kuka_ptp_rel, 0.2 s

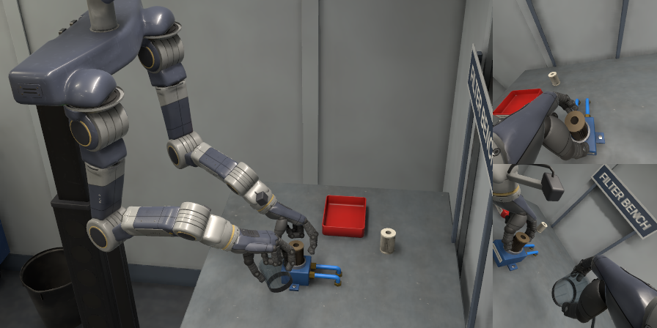R joints 25 -2 -1 113 36 -67 -54, 468 -251 1031, 36 -4 -93, 84 45 30, 50, tips 15 14 125, 24 79 125, 6 78 125, -10 43 56, -22 42 51. L joints -30 14 -14 82 -26 -63 82, 488 -61 934, 17 -37 -91, -91 -42 0, 64, tips 15 -7 124, 24 -86 126, 6 -87 125, -10 -40 66, -21 -39 60. Torso joints 745. Base. Camera 700 -1375 2014, -21 83 -52, 98 21 -5

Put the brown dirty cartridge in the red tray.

R: GRIP(35.1)
R: SET_thumb({thumb_x 0.5, thumb_y -1.1, thumb_z 0.1})
L: GRIP(55.5)
L: SET_thumb({thumb_x -0.1, thumb_y -8.3, thumb_z 0.0})
L: SET_index({index_x 0.0, index_y 7.2, index_z 0.0})
L: SET_middle({middle_x 0.0, middle_y 7.3, middle_z 0.0})
